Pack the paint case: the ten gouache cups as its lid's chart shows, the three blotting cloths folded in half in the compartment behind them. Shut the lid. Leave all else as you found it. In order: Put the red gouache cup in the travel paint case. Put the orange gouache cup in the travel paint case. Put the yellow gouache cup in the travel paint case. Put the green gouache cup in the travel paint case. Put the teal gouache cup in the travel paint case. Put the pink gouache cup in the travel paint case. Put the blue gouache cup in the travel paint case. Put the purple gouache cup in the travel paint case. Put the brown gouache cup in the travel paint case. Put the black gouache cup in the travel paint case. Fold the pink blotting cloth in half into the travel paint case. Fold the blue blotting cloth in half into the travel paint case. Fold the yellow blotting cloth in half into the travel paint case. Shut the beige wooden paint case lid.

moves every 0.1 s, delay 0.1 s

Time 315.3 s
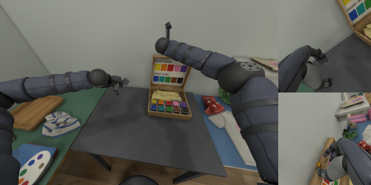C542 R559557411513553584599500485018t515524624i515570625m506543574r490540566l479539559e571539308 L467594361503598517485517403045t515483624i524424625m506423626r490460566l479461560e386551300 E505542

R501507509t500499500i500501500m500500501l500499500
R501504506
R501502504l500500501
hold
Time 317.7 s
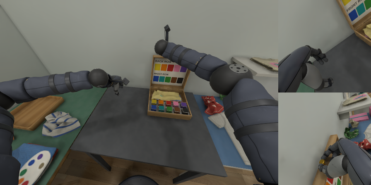C542 R559560415513553584599500485002t516535624i520559625m506544570r490540561l479540556e567541309 L467594361503598517485517403045t515483624i524424625m506423626r490460566l479461560e386551300 E505542

hold
Rt504521492m500500497r500501497l500501498
Ri499492496m500500497l500501498
Rt505518493m500500497l500501498
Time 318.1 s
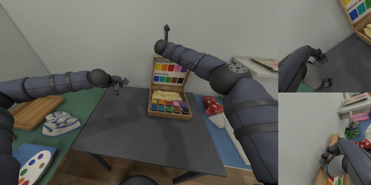C542 R558559415512552584599500486000t512541622i520545620m506544566r490541558l479541553e567541309 L467595361503598517485517403045t515483624i524424625m506423626r490460566l479461560e386551300 E505542

R506503499t503488502i495518505m500499508r500499508l500498507
R506506500499501500500t505481502i496527505m500500506 L502500500
R506506501t505482502i496530505m500500504
Ri496532505m500500502 L502500501
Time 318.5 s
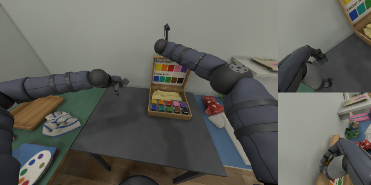C542 R559558415513552585599500485011t514525624i517559623m506543571r490540565l478539559e567541310 L467594361503598517485517403045t515483624i524424625m506423626r490460566l479461560e386551301 E505542

Ri497526502m500500502
Ri500504500m500500502
Ri501494500m500501502
R497498499 L498499499
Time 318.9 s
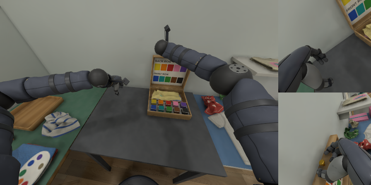C542 R559560415513553584599500485024t515521624i515577625m506543573r490540566l478539560e567541309 L467594361503598517485517403045t515483624i524424625m506423626r490460566l479461560e386551300 E505542

Ri500495500
hold
R502500500 L501500500
hold
